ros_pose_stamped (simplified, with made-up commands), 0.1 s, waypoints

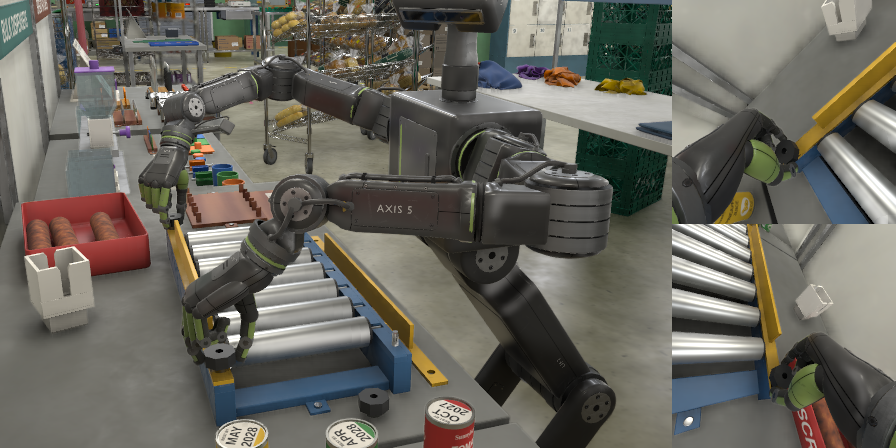R 524 -196 1023, -1 0 -100, 57 82 -1, 22, tips 15 20 124, 15 72 125, 7 43 74, -10 40 66, -22 39 60. L 521 361 1024, 0 0 -100, -99 16 0, 21, tips 15 -22 125, 15 -72 126, 7 -44 74, -10 -40 66, -22 -39 59. Base. Camera 623 1147 1457, -29 -90 -32, -95 31 0
right_pose: {position: {x: 0.5238, y: -0.1964, z: 1.0229}, orientation: {x: -0.299, y: -0.954, z: 0.001, w: 0.007}}
right_gripper: {position: 0.0221}
right_thumb: {thumb_x: 0.0152, thumb_y: 0.0202, thumb_z: 0.1244}
right_index: {index_x: 0.0152, index_y: 0.0716, index_z: 0.1249}
right_middle: {middle_x: 0.0066, middle_y: 0.0430, middle_z: 0.0739}
right_ring: {ring_x: -0.0098, ring_y: 0.0404, ring_z: 0.0661}
right_little: {little_x: -0.0215, little_y: 0.0389, little_z: 0.0598}
left_pose: {position: {x: 0.5212, y: 0.3612, z: 1.0242}, orientation: {x: -0.648, y: 0.761, z: -0.003, w: 0.000}}
left_gripper: {position: 0.0211}
left_thumb: {thumb_x: 0.0149, thumb_y: -0.0217, thumb_z: 0.1248}
left_index: {index_x: 0.0151, index_y: -0.0720, index_z: 0.1259}
left_middle: {middle_x: 0.0065, middle_y: -0.0437, middle_z: 0.0739}
left_ring: {ring_x: -0.0103, ring_y: -0.0402, ring_z: 0.0657}
left_little: {little_x: -0.0216, little_y: -0.0393, little_z: 0.0592}
base: {forward: 0.0000, left: 0.0000, turn_left: 0.000}

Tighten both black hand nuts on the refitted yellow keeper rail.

right_pose: {position: {x: 0.5239, y: -0.1959, z: 1.0230}, orientation: {x: -0.299, y: -0.954, z: 0.001, w: 0.007}}
right_gripper: {position: 0.0205}
right_thumb: {thumb_x: 0.0152, thumb_y: 0.0188, thumb_z: 0.1243}
right_index: {index_x: 0.0152, index_y: 0.0644, index_z: 0.1258}
right_middle: {middle_x: 0.0066, middle_y: 0.0430, middle_z: 0.0741}
right_ring: {ring_x: -0.0099, ring_y: 0.0403, ring_z: 0.0654}
right_little: {little_x: -0.0213, little_y: 0.0388, little_z: 0.0598}
left_pose: {position: {x: 0.5211, y: 0.3616, z: 1.0236}, orientation: {x: -0.647, y: 0.763, z: -0.001, w: -0.001}}
left_gripper: {position: 0.0035}
left_thumb: {thumb_x: 0.0181, thumb_y: -0.0567, thumb_z: 0.1127}
left_index: {index_x: 0.0201, index_y: -0.0365, index_z: 0.1119}
left_middle: {middle_x: 0.0065, middle_y: -0.0437, middle_z: 0.0709}
left_ring: {ring_x: -0.0103, ring_y: -0.0402, ring_z: 0.0627}
left_little: {little_x: -0.0206, little_y: -0.0393, little_z: 0.0562}
base: {forward: 0.0001, left: -0.0001, turn_left: 0.000}
